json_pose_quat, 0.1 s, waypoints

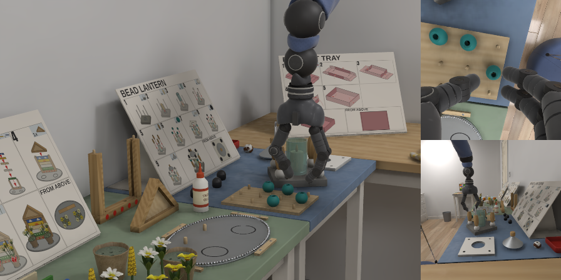R 534 -405 85, -1 -1 -100, -93 36 0, 30, tips 0 -27 176, 15 25 178, -15 26 178. Base. Camera 728 1198 538, 1 -97 -23, -100 -1 -2
{"arm": {"position": [0.534, -0.405, 0.085], "rotation": [0.005, 0.566, -0.824, 0.002], "gripper": 0.030, "thumb": [0.000, -0.027, 0.176], "index": [0.015, 0.025, 0.178], "middle": [-0.015, 0.026, 0.178]}, "base": [0.000, 0.000, 0.000]}

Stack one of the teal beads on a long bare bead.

{"arm": {"position": [0.533, -0.401, 0.076], "rotation": [0.000, 0.566, -0.824, -0.001]}}
